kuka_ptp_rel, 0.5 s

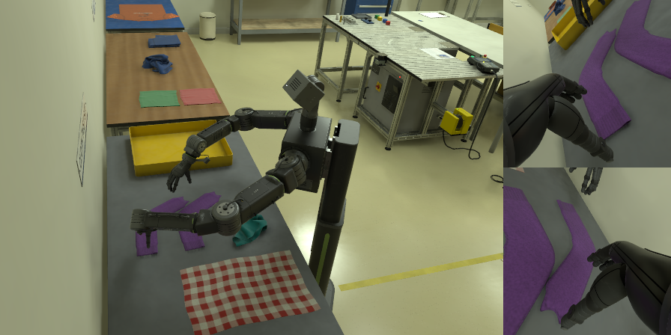R joints 77 13 -89 76 78 -46 2, 562 94 101, 1 3 -100, 46 89 3, 81, tips 13 -10 103, 18 89 104, 3 90 105, -11 90 102, -24 88 86. L joints 67 61 -70 55 119 -71 -77, 558 433 101, 1 -3 -100, -48 88 -3, 81, tips 13 10 103, 18 -89 104, 3 -90 105, -11 -90 102, -24 -88 86. Torso joints 715. Base. Camera -56 1481 1236, 18 -81 -56, -96 -26 6

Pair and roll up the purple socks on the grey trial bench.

R: PTP_REL {A1 -1.37, A2 -0.49, A3 -0.43, A4 -1.40, A5 -0.88, A6 1.14, A7 -0.24}
R: GRIP(68.5)
R: SET_thumb({thumb_x 0.3, thumb_y 9.9, thumb_z 1.4})
R: SET_index({index_x -0.2, index_y -10.4, index_z 1.0})
R: SET_middle({middle_x 0.0, middle_y -9.1, middle_z -0.1})
R: SET_ring({ring_x 0.1, ring_y -9.4, ring_z 0.0})
R: SET_little({little_x 0.0, little_y -5.2, little_z 3.0})
L: PTP_REL {A1 -1.14, A2 -1.92, A3 0.15, A4 -2.13, A5 -0.19, A6 1.08, A7 -1.92}
L: GRIP(68.7)
L: SET_thumb({thumb_x 0.1, thumb_y -9.6, thumb_z 1.4})
L: SET_index({index_x -0.1, index_y 10.0, index_z 1.2})
L: SET_middle({middle_x 0.0, middle_y 9.2, middle_z 0.0})
L: SET_ring({ring_x 0.1, ring_y 9.6, ring_z 0.1})
L: SET_little({little_x 0.0, little_y 5.8, little_z 3.1})
